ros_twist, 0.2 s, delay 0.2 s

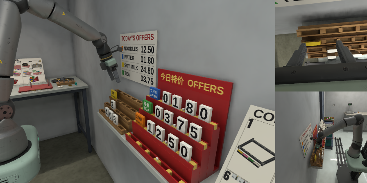R 549 155 213, 34 0 -94, 1 -100 0, 66. Base. Camera 184 -683 408, 50 82 -28, 85 -52 0

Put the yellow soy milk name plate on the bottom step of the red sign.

twist: {linear: {x: -0.002, y: 0.023, z: -0.158}, angular: {x: 0.00, y: 0.00, z: 0.00}}
gripper: {position: 0.066}
cmd_vel: {linear: {x: 0.000, y: 0.000}, angular: {z: 0.00}}
